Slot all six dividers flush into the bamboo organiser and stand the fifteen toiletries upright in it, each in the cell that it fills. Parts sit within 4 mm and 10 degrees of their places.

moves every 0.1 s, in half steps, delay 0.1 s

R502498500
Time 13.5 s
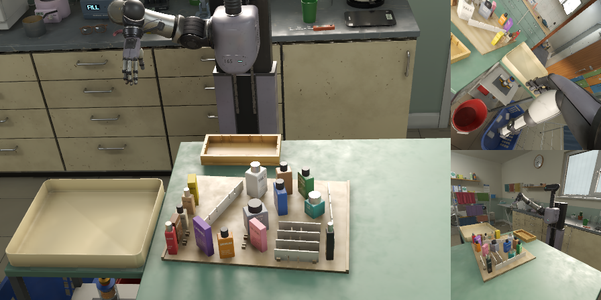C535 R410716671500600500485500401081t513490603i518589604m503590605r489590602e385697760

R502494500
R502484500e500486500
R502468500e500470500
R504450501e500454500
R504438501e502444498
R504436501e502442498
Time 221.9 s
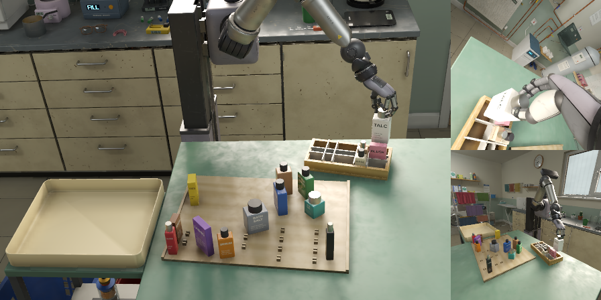C535 R594735619499600500581500441023t513521605i520557605m505557605r492535551e526640661

R498530502
hold
hold
hold
hold
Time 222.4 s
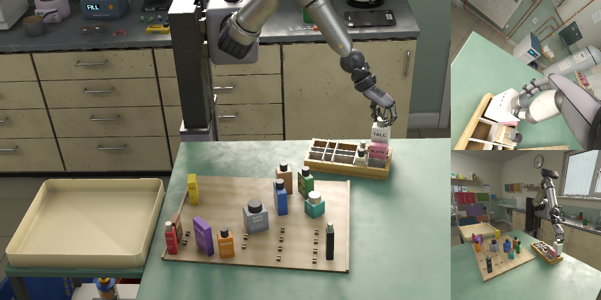C535 R593741619500600500581500441023t513521605i520557605m505557605r492535551e531644661

hold
R498498502500496502500
R497502504498492502500
R497508504498492502500
R499514504
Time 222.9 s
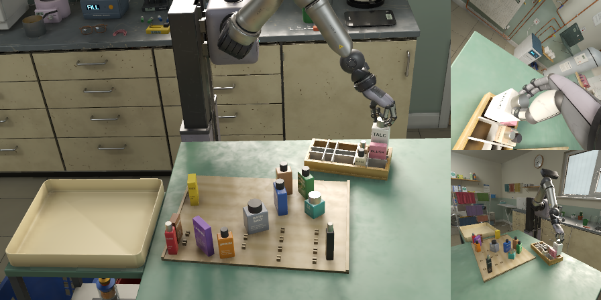C535 R593742619499600499582500443023t513521605i520557605m505557605r492535551e530644660

R500518502
R500520502
R498514502
R498506502
hold
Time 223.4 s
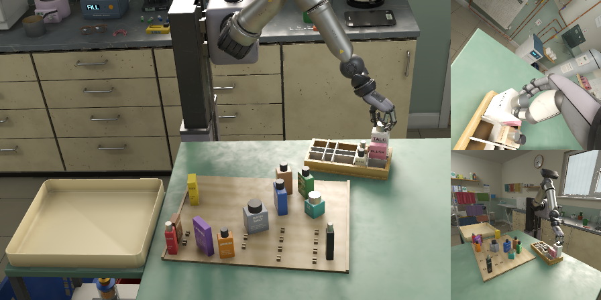C535 R593746619499600499583500444023t513521605i520557605m505557605r492535551e533646659

hold
hold
R500510502
R500522502500498500500
R500532502
R498530502
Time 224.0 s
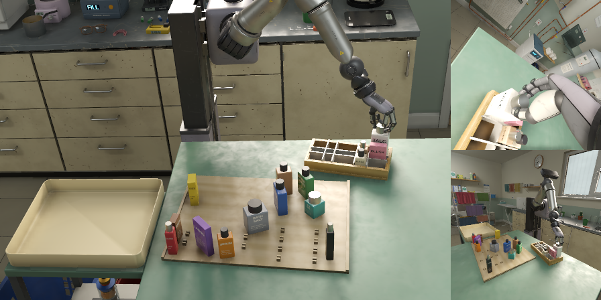C535 R593747619499600499583500445023t513521605i520557605m505557605r492535551e534647659

R497522504
hold
hold
hold
hold
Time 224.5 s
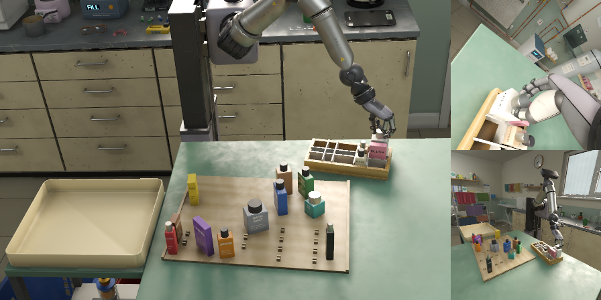C535 R593752619499600499584500445023t513521605i520557605m505557605r492535551e536649659

Rt500504499m500498500
Rt500501500i500499500m500499500
Rt500499500i500501500m500501500
Rt500498500i500502500m500502500
Rt500497500i500504500m500503500
Rt500495500i500505500m500504500
Rm500504500r500499502
Rr500499503
hold
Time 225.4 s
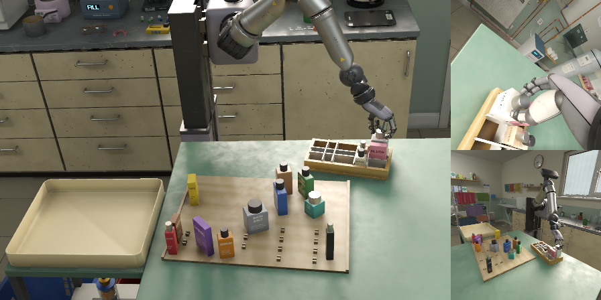C535 R593752619499600499584501445033t512516605i520562605m505562606r492535552e536649659

Rr500500502
R500496502
R500484502
R500466502
R498440502
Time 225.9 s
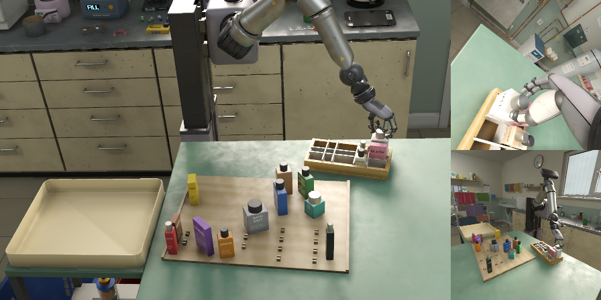C535 R593751619499600499584500445035t512515605i520563605m505563606r492534555e536649659

R498420502
R498408502
R498408502
R500424502
R500444502e462480494
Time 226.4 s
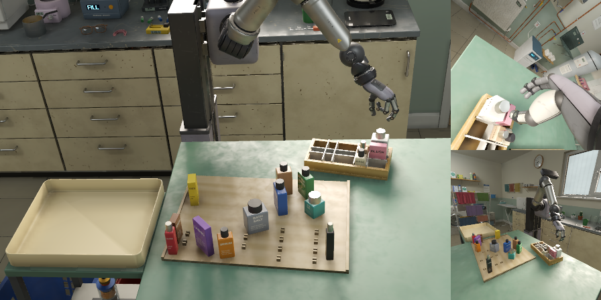C535 R593734619499600499584500445035t512515605i520563605m505563606r492534555e526641659

R500468502
R500484502
hold
hold
hold
R494500497500502502500
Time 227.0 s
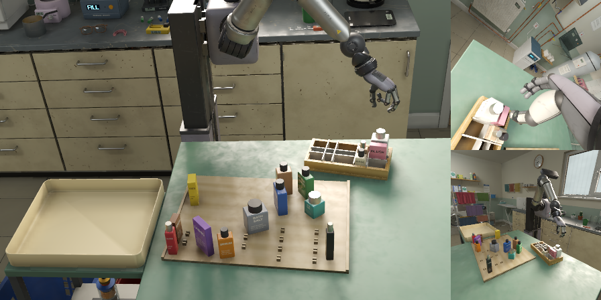C535 R593729619499600499584500445035t512515605i520563605m505563606r492534555e521638658

R475508478499512506500
R438518445498528512500
R391526407497550518500
R343526379493570521500e508502511
R309514366488584522500
